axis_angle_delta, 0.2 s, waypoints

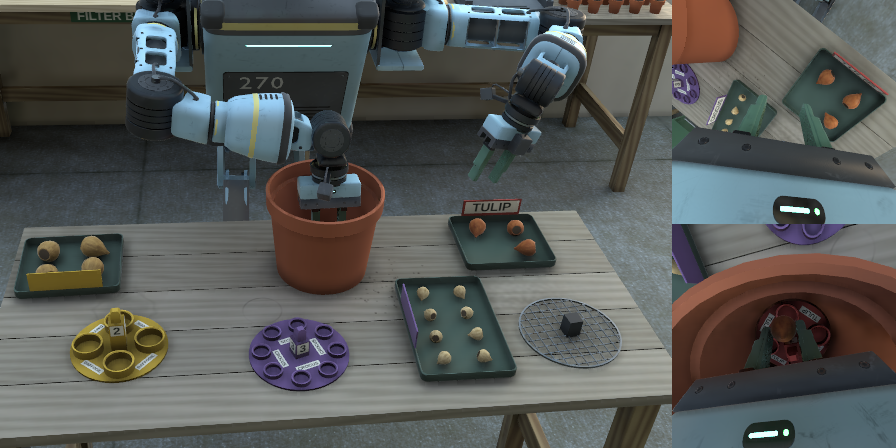R 474 54 863, 17 2 -99, 2 -100 -2, 33. L 396 368 948, 0 -35 -94, -36 88 -33, 47. Base. Camera 1711 -147 1780, -81 14 -58, 13 99 5

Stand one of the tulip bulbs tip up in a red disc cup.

right position: 0.2 -0.2 -2.7; rotation: -0.99 -0.10 -0.07 1.1; gripper: 3.1
left position: -3.4 2.3 -5.9; rotation: 0.44 -0.23 -0.87 22.6
base: 0.0 0.0 0.0
